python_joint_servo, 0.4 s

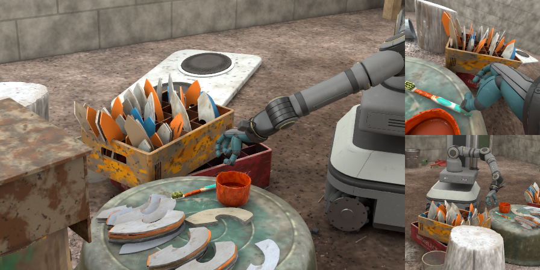R joints -88 85 -60 73 27 35 113, 500 365 257, 37 30 -88, 64 -77 0, 17, tips 14 19 90, 14 60 91, 5 36 62. Torso joints 20. Camera 193 1792 1025, 22 -88 -43, -97 -25 2
arm.servo_j([-1.530, 1.483, -1.054, 1.280, 0.463, 0.610, 1.976])
arm.gripper.move(0.017)
arm.move_thumb(0.014, 0.019, 0.090)
arm.move_index(0.014, 0.060, 0.091)
arm.move_middle(0.005, 0.036, 0.062)
torso.move(0.020)

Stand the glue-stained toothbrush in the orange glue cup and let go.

arm.servo_j([-1.556, 1.422, -0.944, 1.444, 0.454, 0.308, 1.802])
arm.gripper.move(0.015)
arm.move_thumb(0.015, 0.020, 0.090)
arm.move_index(0.014, 0.059, 0.092)
arm.move_middle(0.005, 0.037, 0.062)
